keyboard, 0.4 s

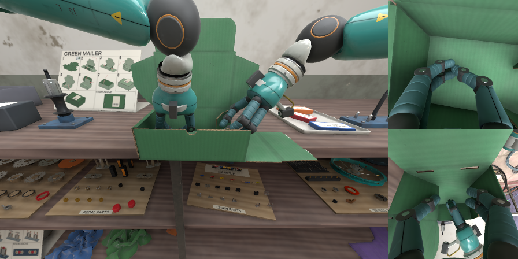R 80 132 291, -64 76 2, -4 -1 -100, 49, tips 0 -34 145, 12 33 147, -12 32 147. L -51 162 311, -10 91 40, 99 9 5, 0, tips 0 5 144, 12 -5 146, -12 -3 142. Base. Head 0 25. Camera 182, 0 42 91, 100 0 0

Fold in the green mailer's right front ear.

R> d78 f1 w8 L> index 0 1 0
